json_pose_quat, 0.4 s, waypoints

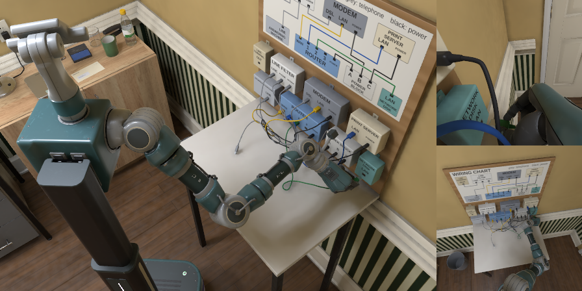R 176 -792 117, 33 -61 -72, -88 -48 1, 3, tips 17 33 124, 16 58 126, 7 45 62, -10 43 56, -22 42 51. Base. Camera -626 -485 1248, 64 11 -76, 8 -99 -8
{"arm": {"position": [0.176, -0.792, 0.117], "rotation": [0.193, 0.798, -0.474, 0.318], "gripper": 0.003, "thumb": [0.017, 0.033, 0.124], "index": [0.016, 0.058, 0.126], "middle": [0.007, 0.045, 0.062], "ring": [-0.010, 0.043, 0.056], "little": [-0.022, 0.042, 0.051]}, "base": [0.000, 0.000, 0.000]}

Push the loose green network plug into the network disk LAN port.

{"arm": {"position": [0.180, -0.798, 0.117], "rotation": [0.199, 0.824, -0.428, 0.315], "gripper": 0.000, "thumb": [0.017, 0.043, 0.121], "index": [0.018, 0.047, 0.122], "middle": [0.007, 0.045, 0.063], "ring": [-0.011, 0.042, 0.056]}}
